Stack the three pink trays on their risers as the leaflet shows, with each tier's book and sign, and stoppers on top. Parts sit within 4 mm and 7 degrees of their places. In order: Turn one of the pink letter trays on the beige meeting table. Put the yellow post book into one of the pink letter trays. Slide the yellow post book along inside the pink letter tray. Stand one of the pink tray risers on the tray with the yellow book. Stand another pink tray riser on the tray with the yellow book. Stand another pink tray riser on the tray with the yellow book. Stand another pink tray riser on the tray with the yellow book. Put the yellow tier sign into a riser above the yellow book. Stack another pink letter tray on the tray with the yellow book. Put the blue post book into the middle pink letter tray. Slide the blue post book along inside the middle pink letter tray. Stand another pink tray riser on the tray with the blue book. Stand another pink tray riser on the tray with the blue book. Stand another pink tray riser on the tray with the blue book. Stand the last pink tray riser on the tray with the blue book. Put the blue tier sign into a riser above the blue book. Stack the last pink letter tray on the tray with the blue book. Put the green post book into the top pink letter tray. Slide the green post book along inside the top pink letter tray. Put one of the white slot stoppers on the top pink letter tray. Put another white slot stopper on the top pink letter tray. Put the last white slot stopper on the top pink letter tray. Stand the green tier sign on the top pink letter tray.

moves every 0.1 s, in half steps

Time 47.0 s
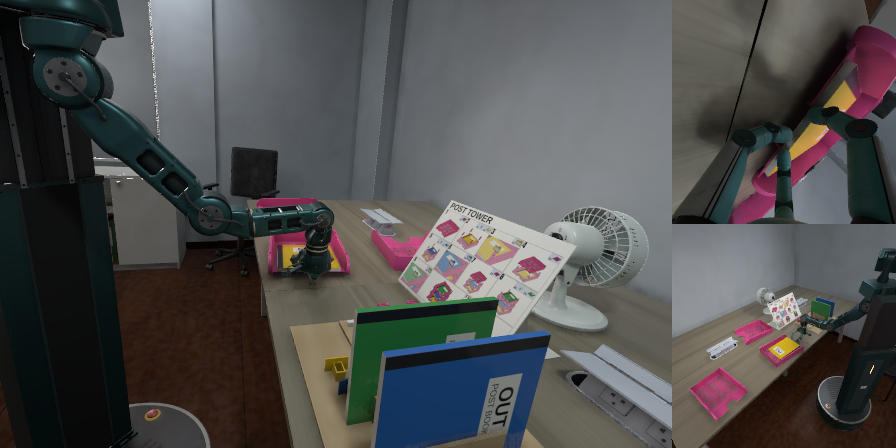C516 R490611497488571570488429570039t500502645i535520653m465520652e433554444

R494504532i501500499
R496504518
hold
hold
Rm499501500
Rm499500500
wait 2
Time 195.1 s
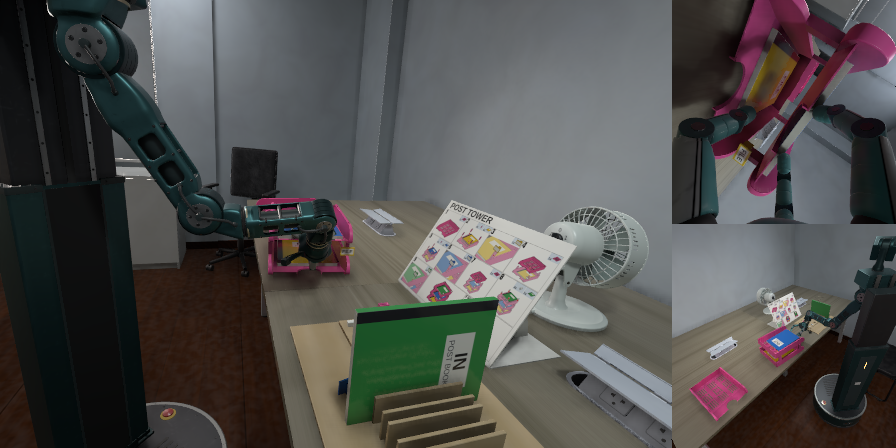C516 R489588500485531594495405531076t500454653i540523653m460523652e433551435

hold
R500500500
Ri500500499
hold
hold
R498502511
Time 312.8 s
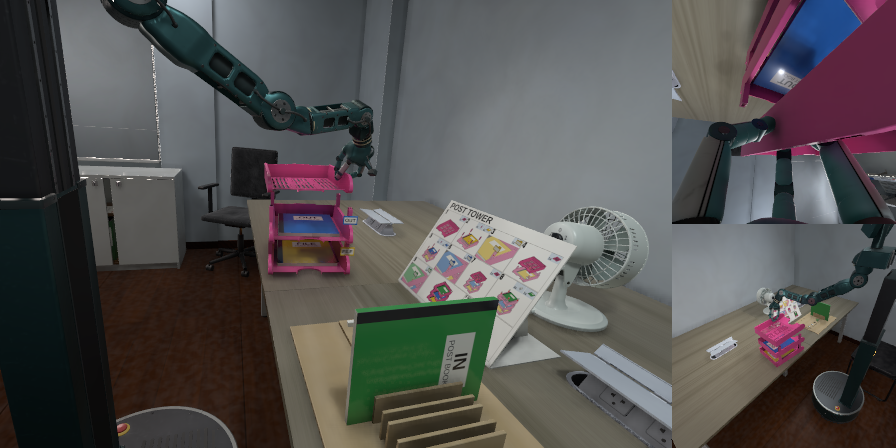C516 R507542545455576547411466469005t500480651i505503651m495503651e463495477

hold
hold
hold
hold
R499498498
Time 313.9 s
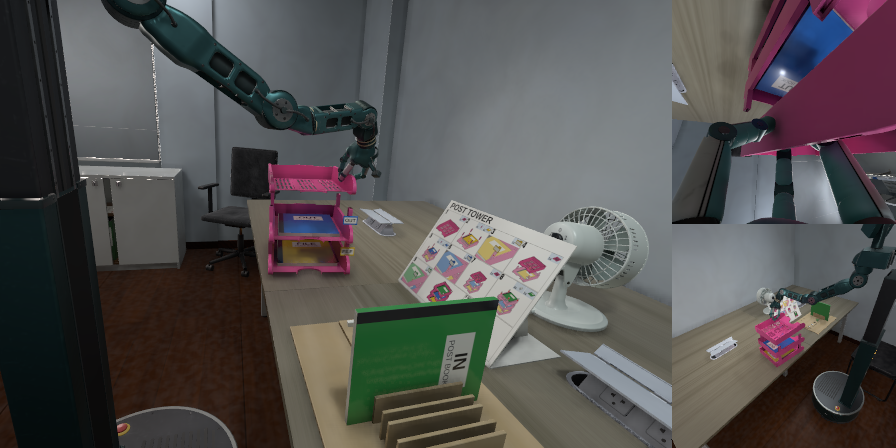C516 R511543542456576548410466472005t500480651i505503651m495503651e464495474

R510534483
R502528493
R497516500
hold
R500500500
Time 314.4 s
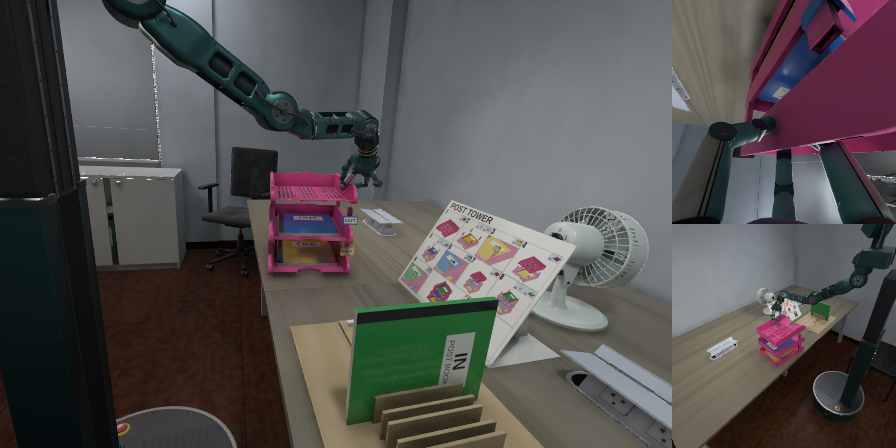C516 R512549539456576548410466473005t500480651i505503651m495503651e465496473

hold
hold
hold
hold
hold
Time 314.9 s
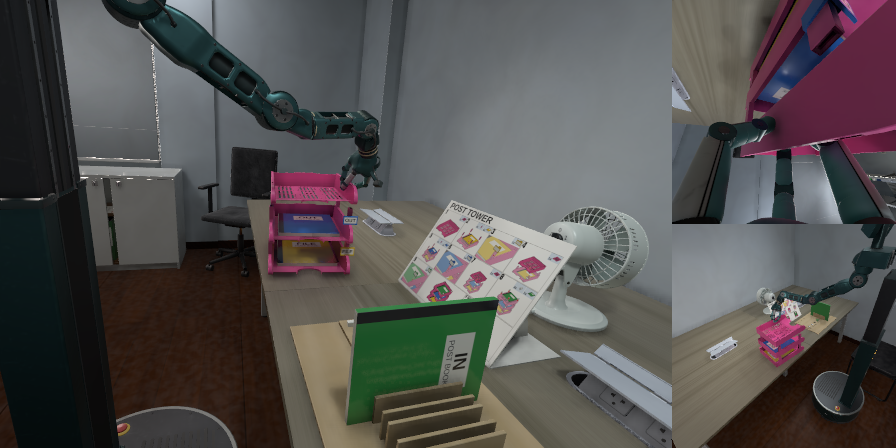C516 R512549539457576548410466473005t500480651i505503651m495503651e465495473

R499502498502502503500
R498506497504504505500
R498508497
R499508498
R500508500
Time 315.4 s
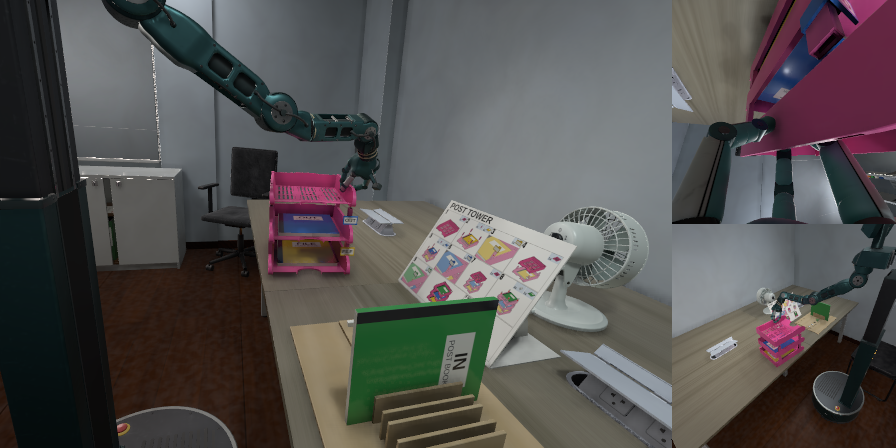C516 R512551539456575550410465474005t500480652i505503651m495503651e464496473

R500508500
R499508498
R499508498
R499510498
R500508500
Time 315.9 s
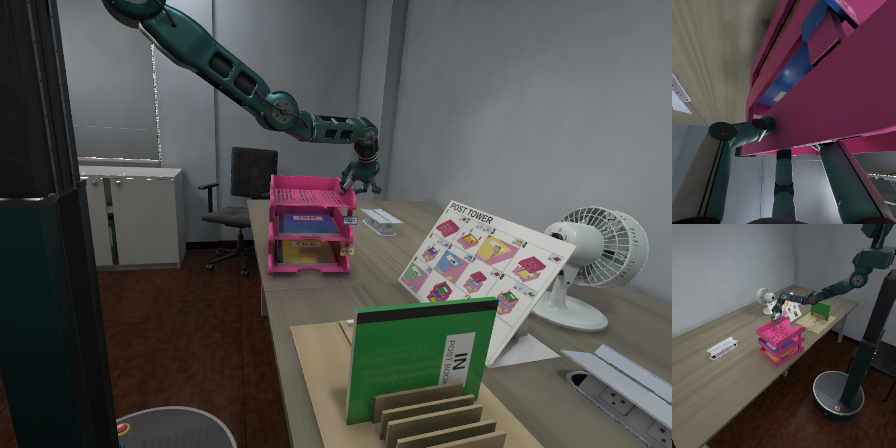C516 R512554539456575550410465474005t500480651i505503651m495503651e465495473

hold
hold
hold
Rt500490500i503502498m498501498
Rt500486499i508505500m493504500
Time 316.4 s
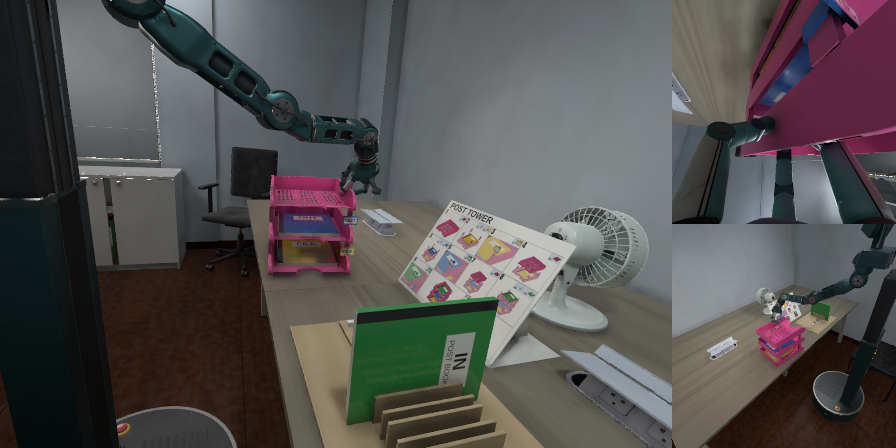C516 R512554539456575550410465474009t500477651i507504651m494504651e465495473

Rt500487499i509505501m492504500
R500500500500500500500t500491500i508504502m490506502
Rt500502501m493504502
Rt500506502m497502502
Rm500500501
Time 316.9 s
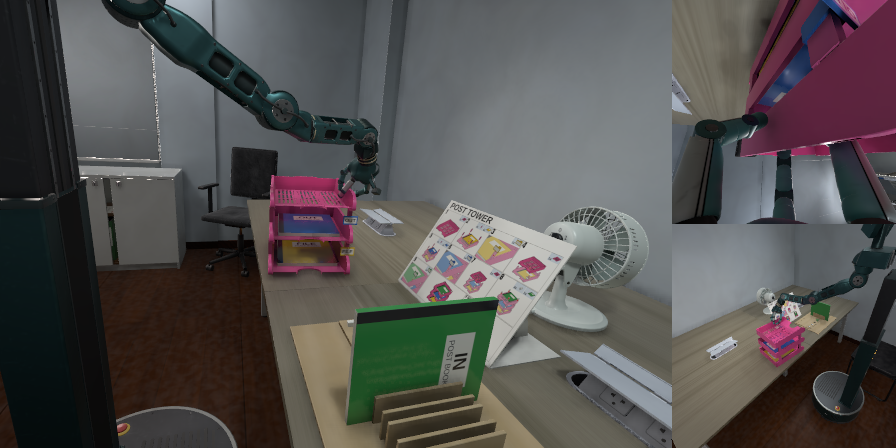C516 R512554539456575550410465474027t500471652i515509652m484509653e465495473

hold
hold
Rm500500499
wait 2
R502484489t500499500i509505500m491505500
R504468475t500497500i511507500m489506500
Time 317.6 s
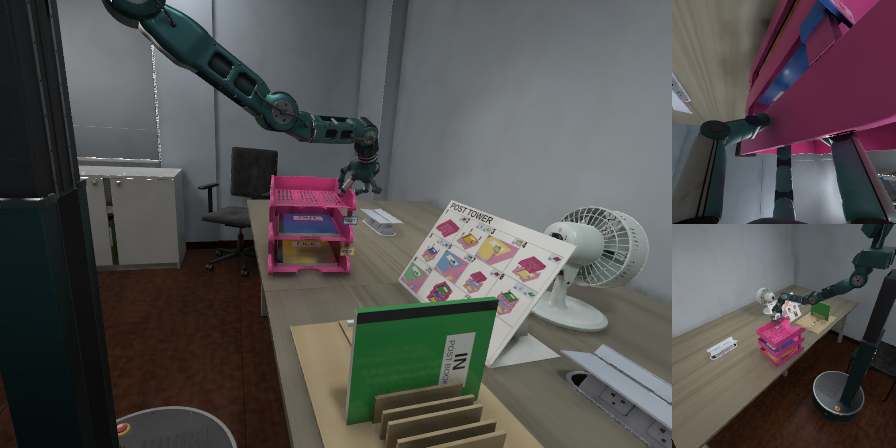C516 R512552538456575550410465474032t500472653i519511652m481511652e465496472

R507454462
R505448459
R505448454502504503500
R505452449503510508500
R503462430511530522500
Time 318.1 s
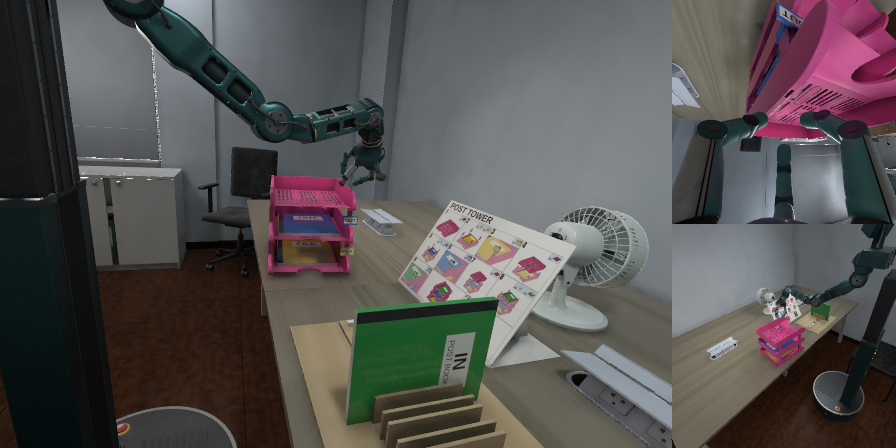C516 R514539527457572554410463479044t500470653i526515652m474515652e463502465

R500472410519552536500
R496484384527568550500
R492488369530574557500
R492494362530574560500
R493498363529572559500
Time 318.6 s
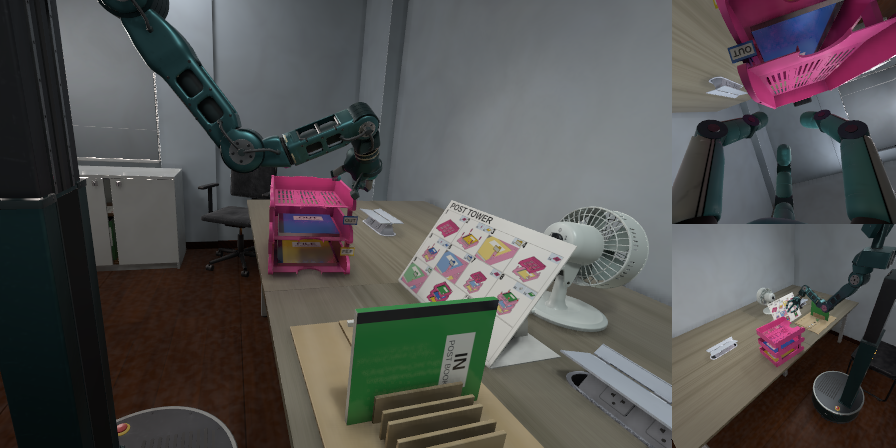C516 R513535496478540589434427516044t500470653i526515652m474515652e453517444

R494504365529570559500
R495508366527570557500
R497512365528568554500
R497516365528566551500
R495520366529566549500
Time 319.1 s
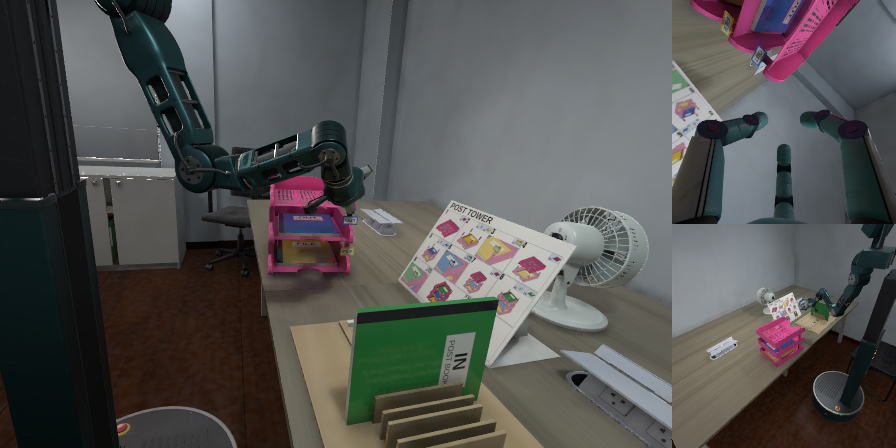C516 R513537462524515596488403519044t500470653i526515652m474515652e437526428

R493522370529566546500
R490526373531566545500
R488528374532564543500
R484532375534564542500
R482534376535564541500
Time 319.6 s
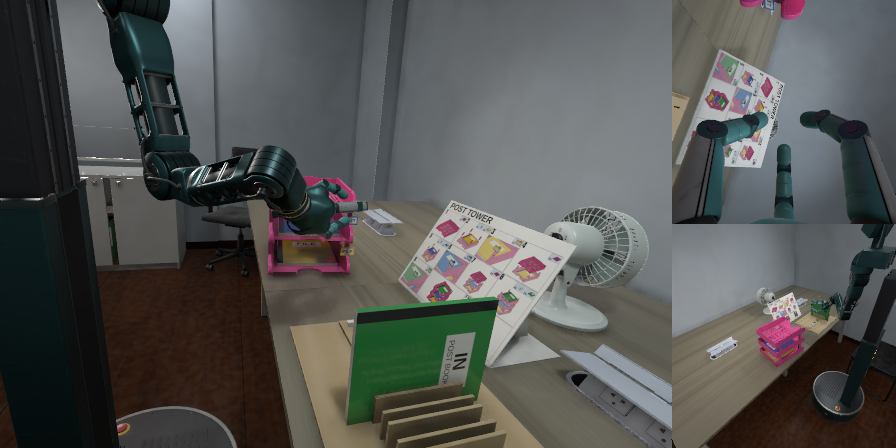C516 R511544429570509571528405485044t500470653i527515652m474515652e424530423

R481536377539566539500
R479536378541566539500
R478538380544564539500
R478538380546564538500
R479538378549564539500
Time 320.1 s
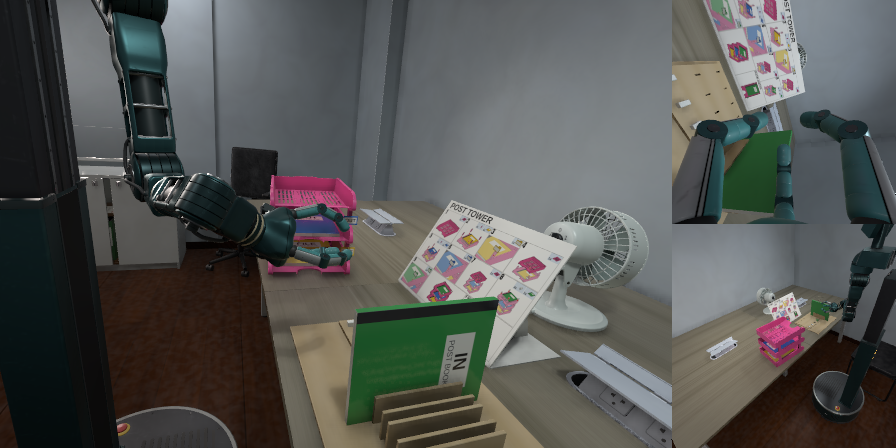C516 R506553396594519528533433433044t500470653i527515652m474515652e417531420

R479536378551562539500
R483534380552556536500
R486532384551552535500
R490528396545542531500
R494524415538530527500
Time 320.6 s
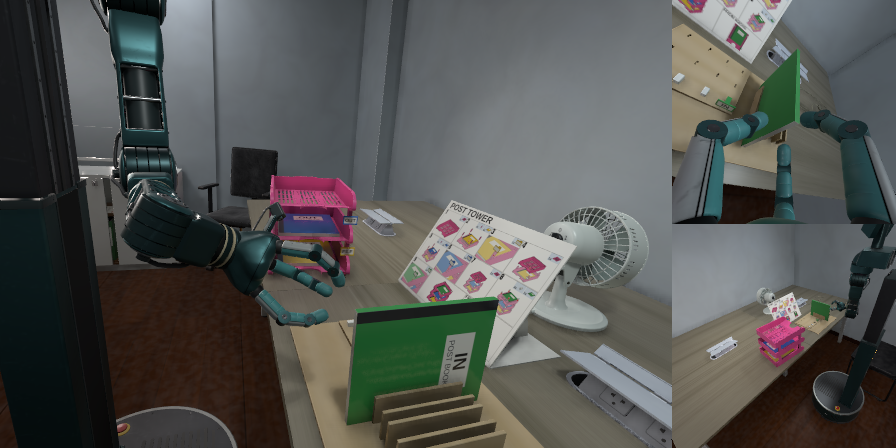C516 R502562367591542499510477403044t500470653i527515652m474515652e419528409

R504520445523518518500
R511516474513510510500
R511510494
hold
hold
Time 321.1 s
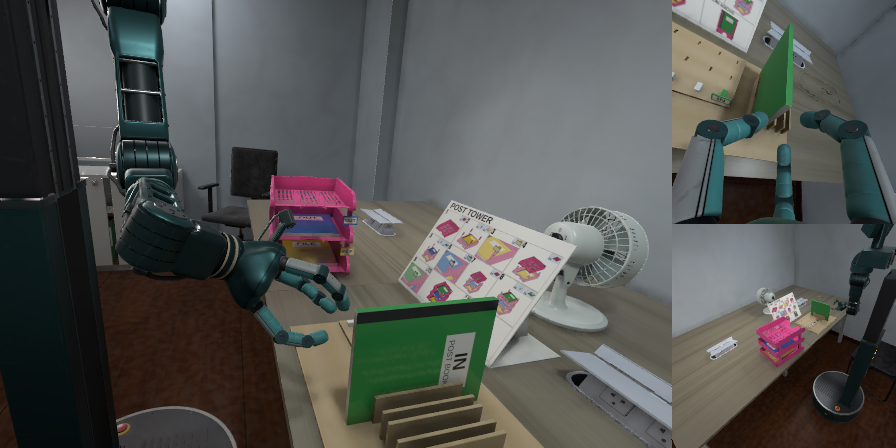C516 R503565361588548498505486401044t500470653i527515652m474515652e422524402

hold
hold
Rt500509500i510506500m490506500
Rt500513500i512507500m488507500
Rt500511500
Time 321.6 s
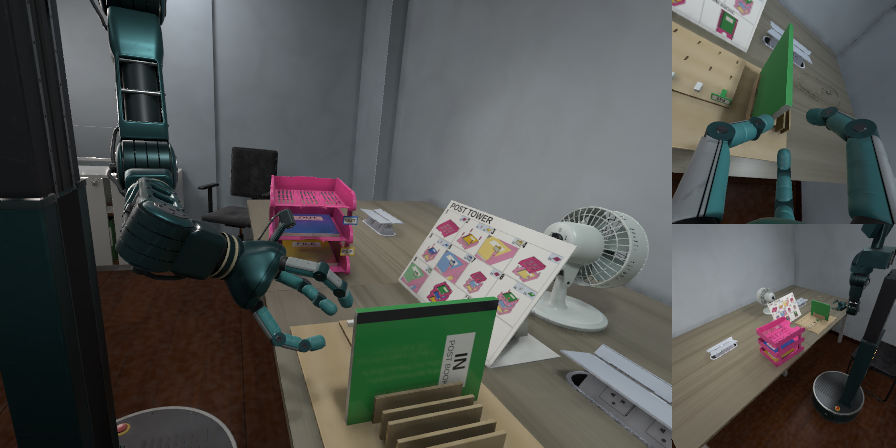C516 R503565361588548498505486401052t500479653i535520653m465520652e422524402

hold
hold
hold
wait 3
R514508502
R528518504
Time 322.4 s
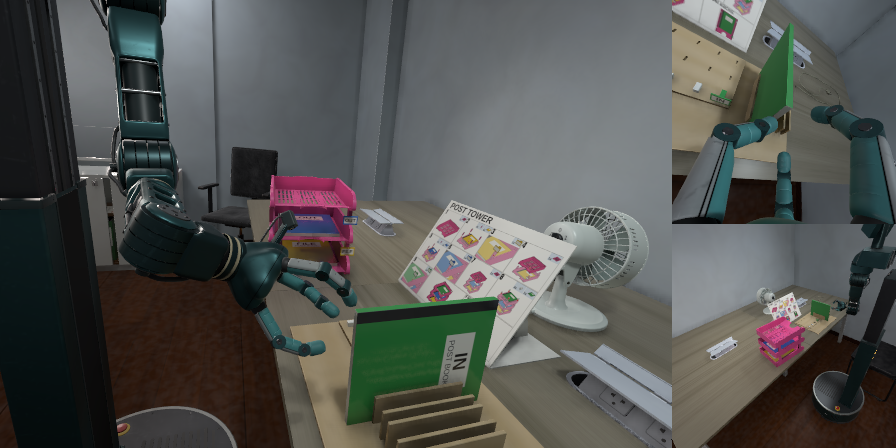C516 R505566362588548498505486401054t500482653i538522652m462522652e423524402

R539524509
R541524512500502500500
R542526513
R541524512
R536520511
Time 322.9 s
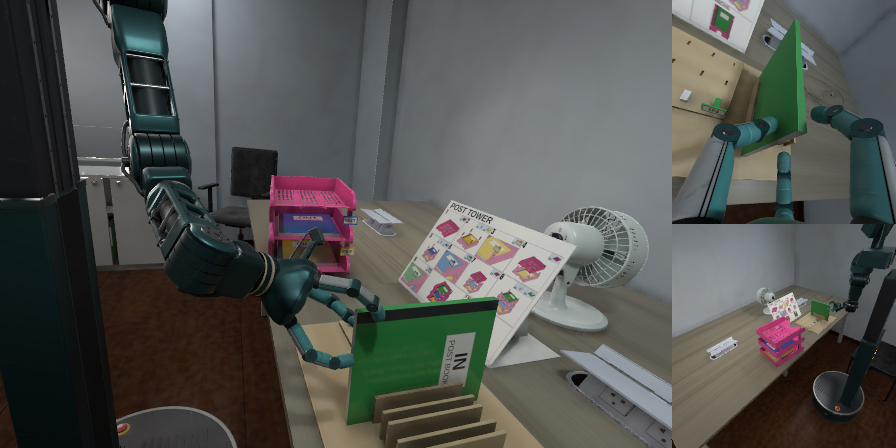C516 R516572364588548497504486401054t500482653i538522652m462522652e429521400

R527516510
R514510505
hold
R500500500
hold
hold
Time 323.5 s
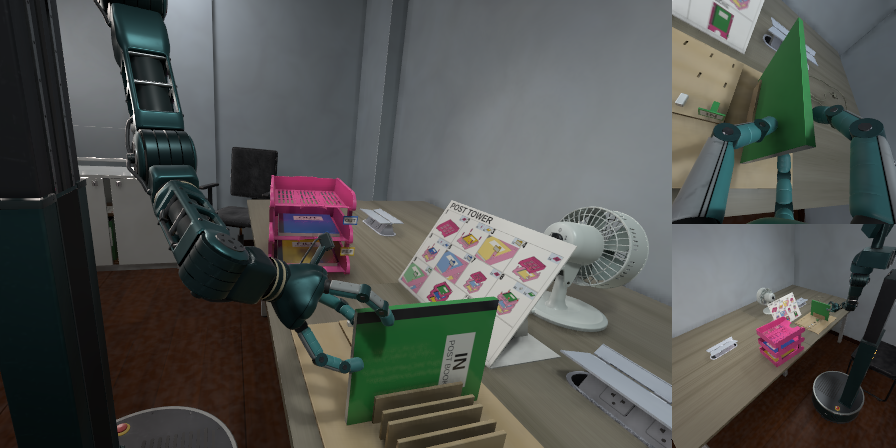C516 R518574365588548497504486401054t500482653i538522652m462522652e432519398

Rt500511499i490494500m510494500
Rt500522490i490494501m510494501
Rt500522489i490494501m510494501
Rt500524484i490494500m510494500
Rt500523484i488493500m511494500
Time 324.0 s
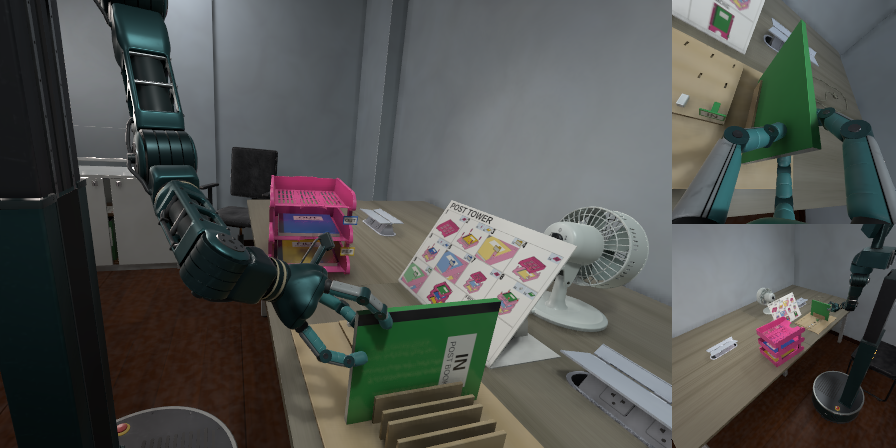C516 R518574365588548497504486401034t500495649i532519655m470517654e432519398

Rt500523483i488493498m512493498
Rm512493498
Rm511494497
Rt500522484
Rm510494498
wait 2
R500490500
R500480500
R499470498499498498500
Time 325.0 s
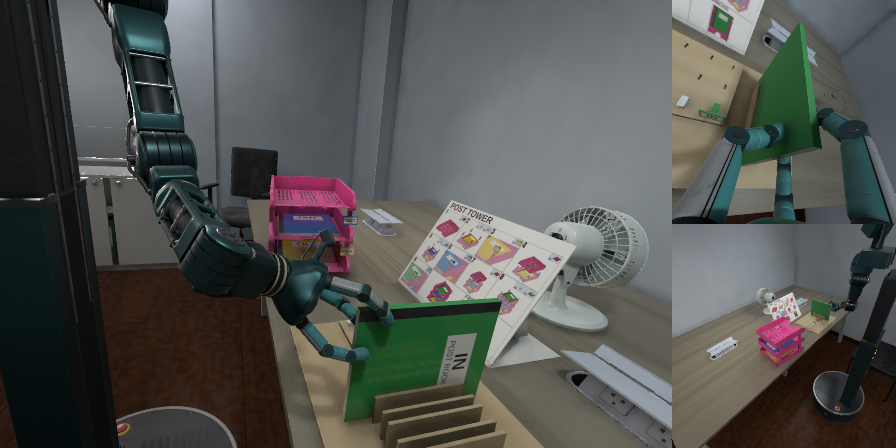C516 R518572365587549497504487401033t500496649i532518655m472516656e431520399

R499464498499498496500
R497448500501500492500
R500436500502500489500
R500430500503500488500
R498434501504500485500
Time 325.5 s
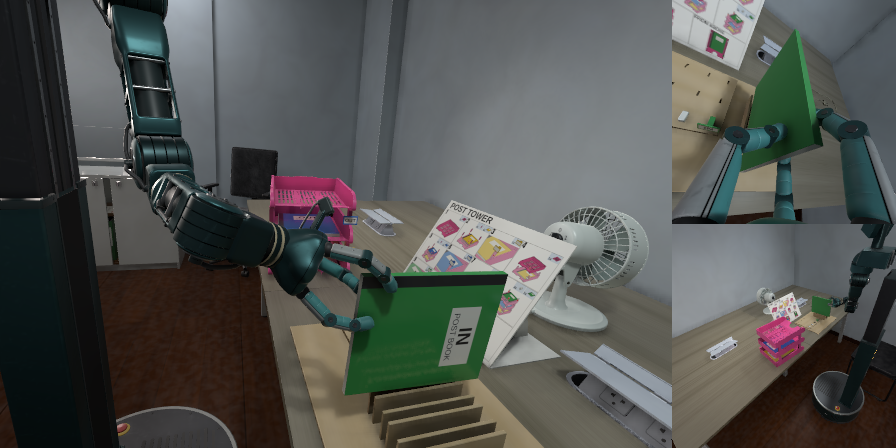C516 R518558365590544498504488401032t500496648i531518656m472516656e429522401

R498448501505500484500
R498464501504500485500
R499480498
R499490498501500494500
R498498501
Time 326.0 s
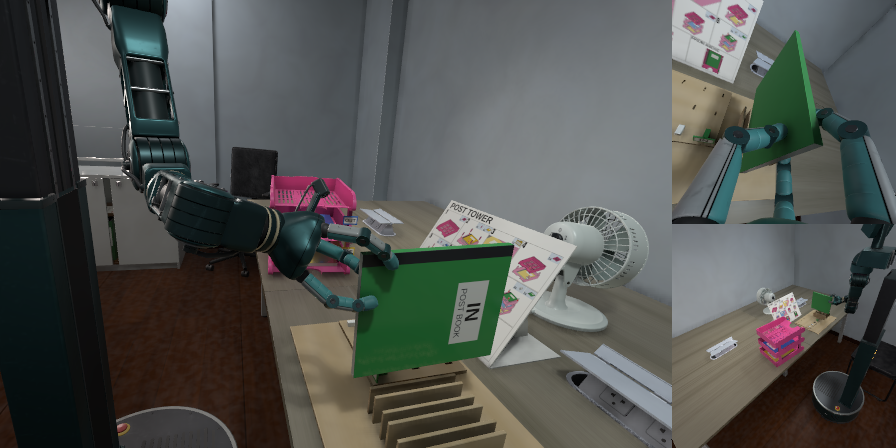C516 R518552365593537499503490401032t500496648i531518656m472516656e427523402

hold
R498498501501500494500
hold
R498498501
hold
R498498504500498497500
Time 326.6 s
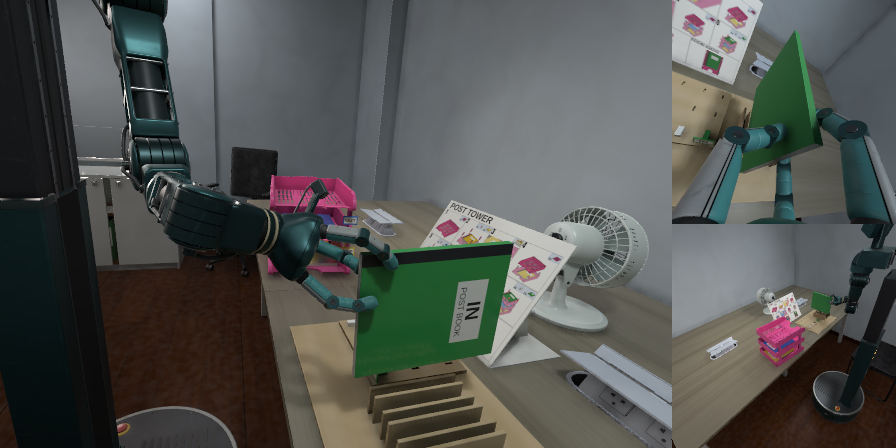C516 R518552365593536499503490401032t500496648i531518656m472516656e427523402

R495494514496494495500
R490492530488488491500
R482488553482478486500
R475482574477472482500
R472478586472468479500
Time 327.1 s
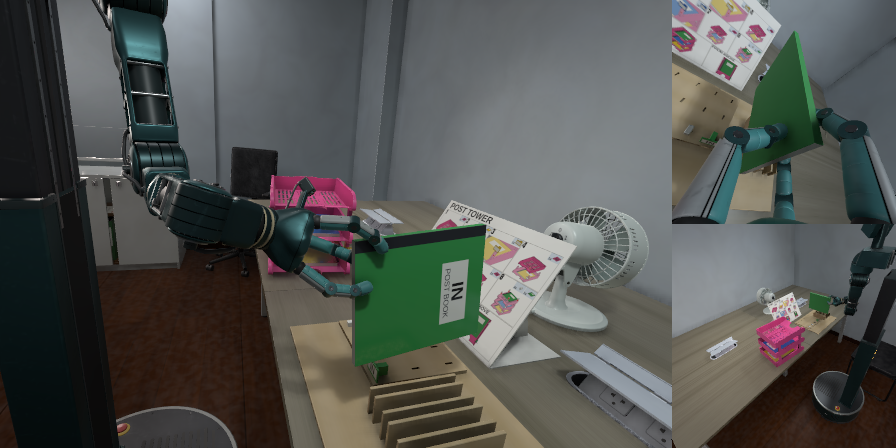C516 R515549375595530508515478404032t500496648i531518656m472516656e424526407

R470478594469468475500
R468476598468468474500
R468476601470468473500
R468474598471468471500
R467476599473470470500
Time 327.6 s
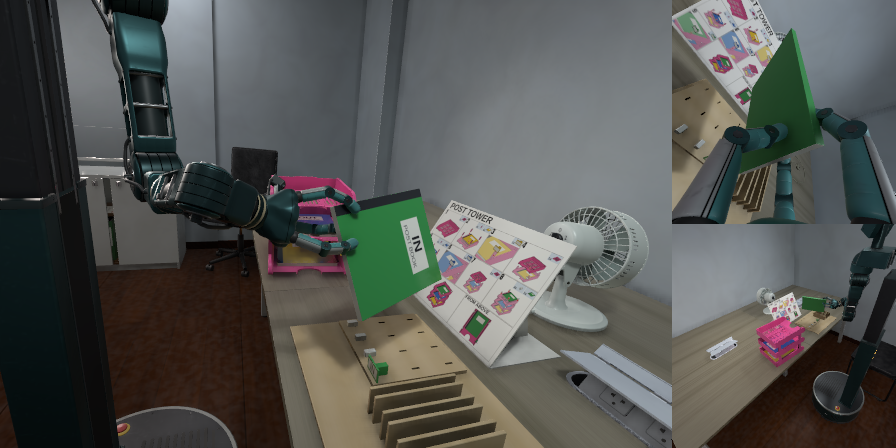C516 R508543400595515528532447421032t500496648i531518656m472516656e416531421

R467476599473472470500
R467476599475472469500
R467474599475472469500
R466474598475472469500
R466474598475472469500
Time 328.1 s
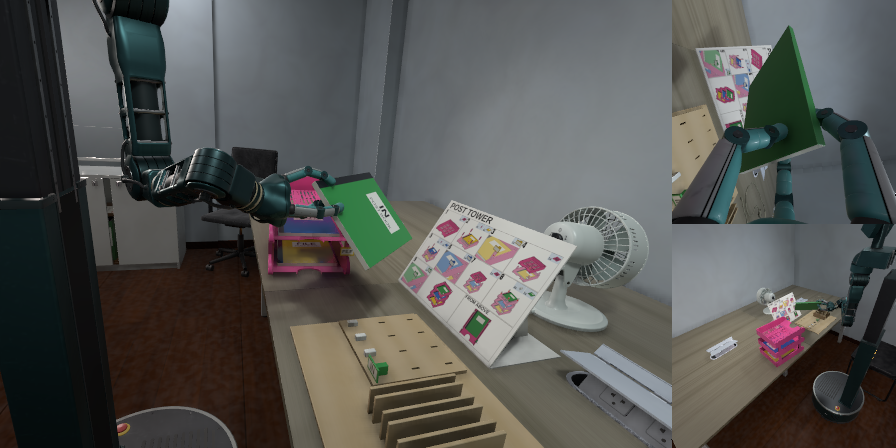C516 R499537427587502549532423446032t500496648i531518656m471517656e407534433

R467474599477472470500
R467474599477472470500
R466474598477470470500
R464474596479470468500
R464474596479468468500
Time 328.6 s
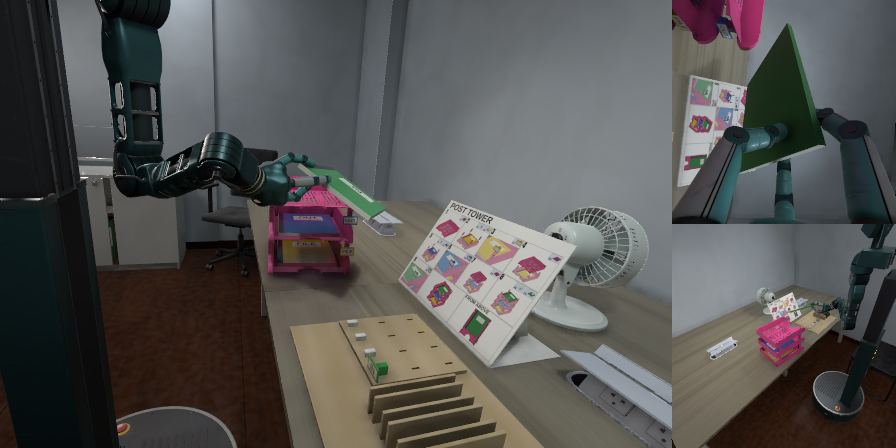C516 R490531453572495569521406472032t500496648i531518656m471517656e398534440

R466476595479468468500
R465476593479466468500
R464478589480464470500
R466478585480464470500
R470480580483464470500
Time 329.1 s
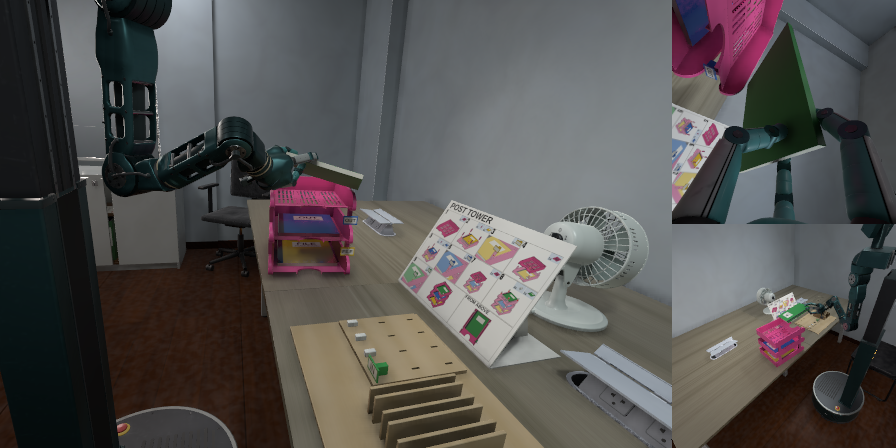C516 R481525477546496589501400495032t500496648i532518656m471517656e394534439

R472482573485466474500
R478492561488470477500
R483502545490476483500
R491516524496486491500
R496522508
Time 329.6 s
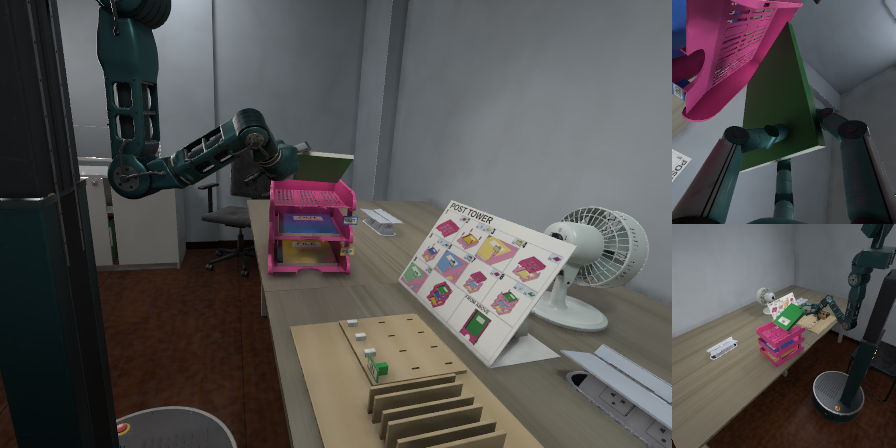C516 R475525491523501597484401505032t500496648i532518656m471517656e398534437

R500516500
hold
hold
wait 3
R499498498
R499496498504500499500
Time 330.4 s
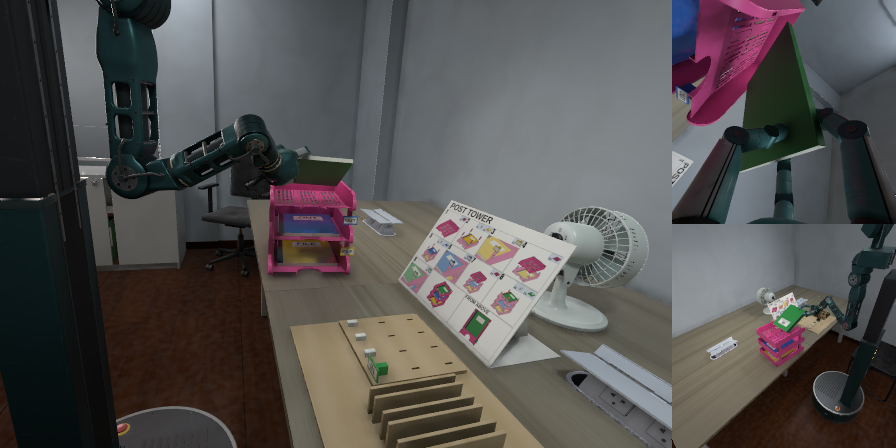C516 R475527491524501597484401505032t500496648i532518656m471517656e398534437

hold
hold
hold
R500516500506500498500
R500534500510500497500
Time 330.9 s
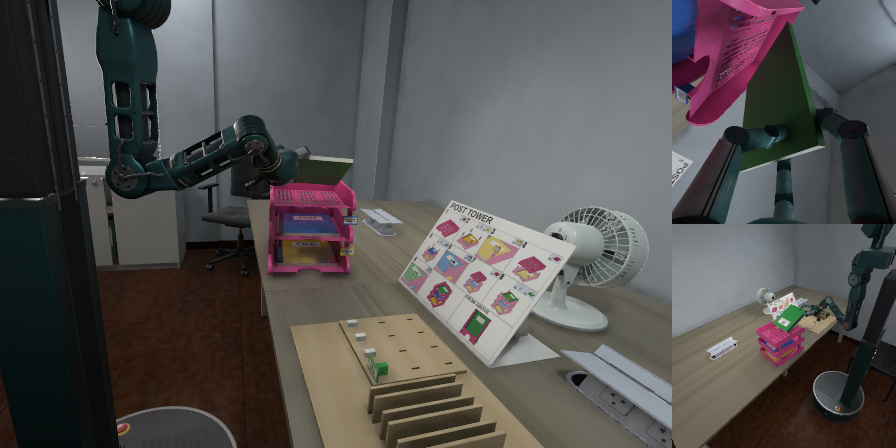C516 R475528491523500597484401504032t500496648i532518656m471517656e397534437

R498548501513500498500
R498550501512500496500
R498546501510500497500
R500538500508502497500
R500532500
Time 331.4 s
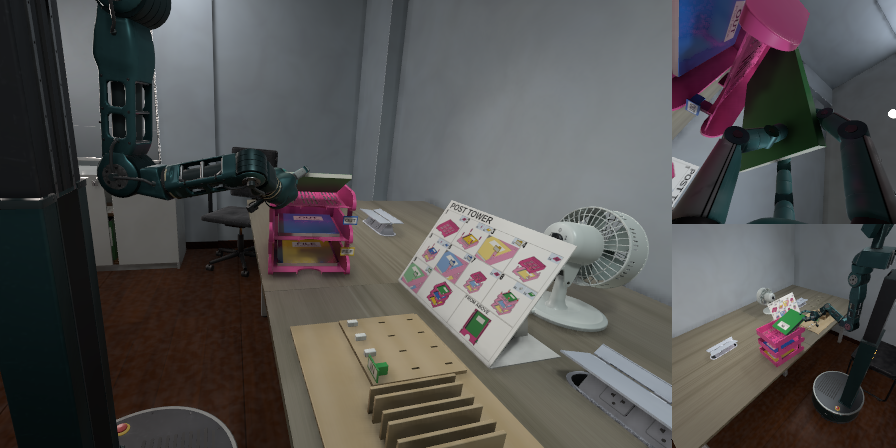C516 R475539492523492597482402496032t500496648i532518656m471517656e393533437

R500530500
R500530497500500503500
R500532493499502506500
R500534490496504508500
R500536490494504509500
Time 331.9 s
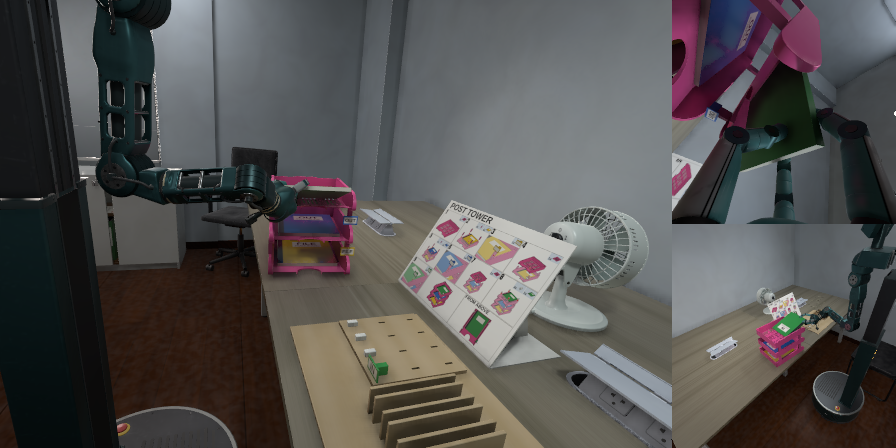C516 R475548491525494597485401498032t500496648i531518656m472516656e392533437

R501538492493504510500
R501538494491504512500
R501534494493502510500
R500528497494500509500
R500516497
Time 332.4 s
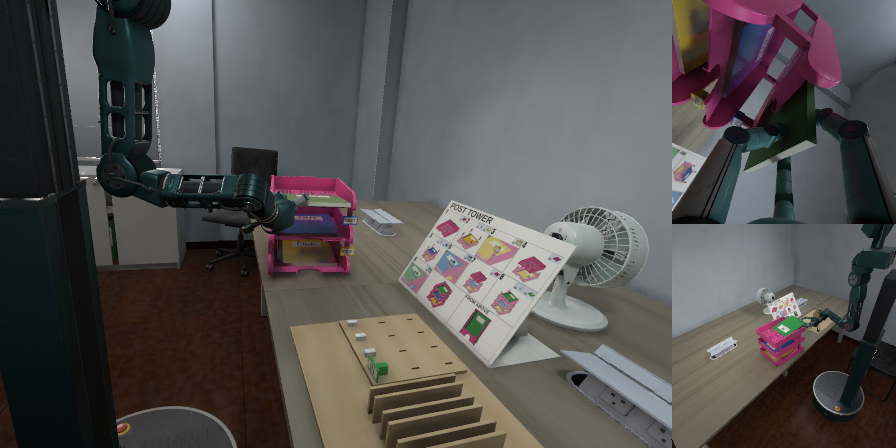C516 R476557489528501596494400503032t500495649i531518655m472516656e393533437

R500506500497500502500
hold
R498500501496500501500
hold
hold
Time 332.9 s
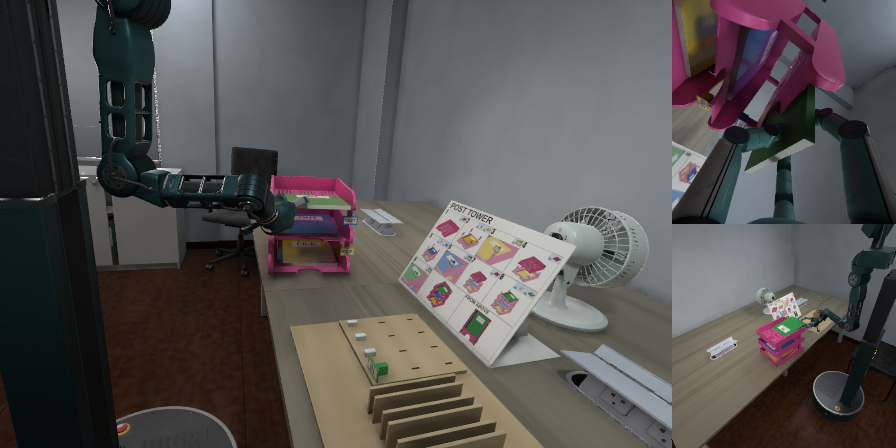C516 R476558489528503596495400505032t500495649i531518655m472516656e393533437

R500500500498500501500
hold
Rt500492498i513507500m487507500
Rt500491498
Rt500491497i514508500m486508500
R500500500500500500500t500490497m492505500
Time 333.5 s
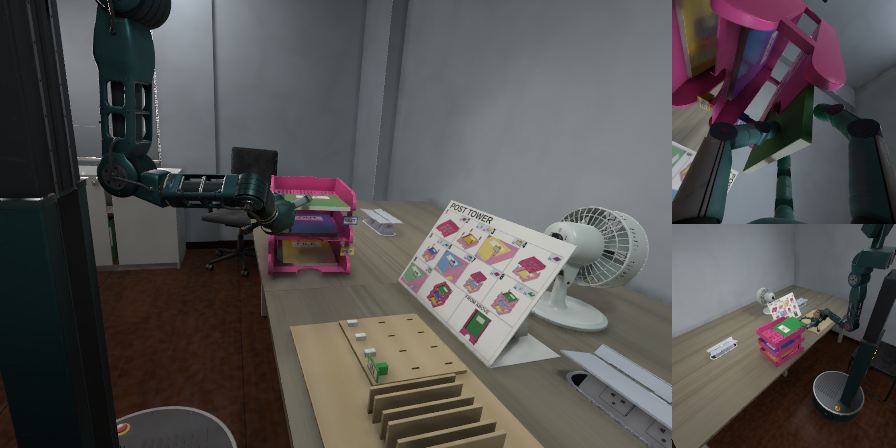C516 R476558489528504596495400505057t500486647i543525655m460523656e393533437

R500500500t500483503i500500499m498501499
Rt500477506i497498498m501499498
Rt500475506i496498498
Rm501499498
hold
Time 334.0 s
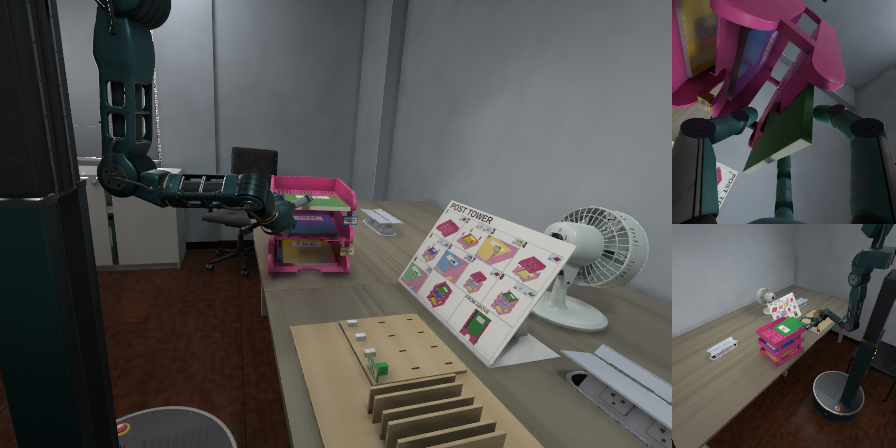C516 R476558489528503596495400505075t500455652i540523653m460523654e393533437

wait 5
R500502500m500500499
hold
hold
hold
R497500490
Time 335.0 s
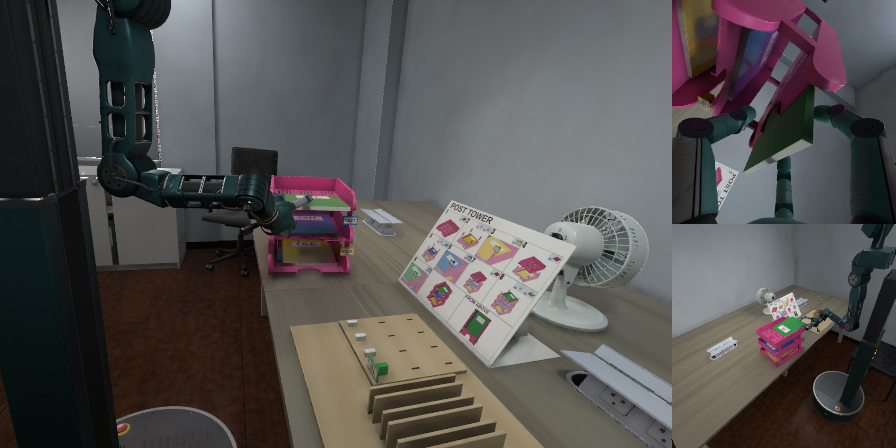C516 R476558489528503596495400505076t500454652i540523653m460523652e393533437

R495500476
R495500464
R505498459500498500500
R523494463494488502500
R540492470487476502500
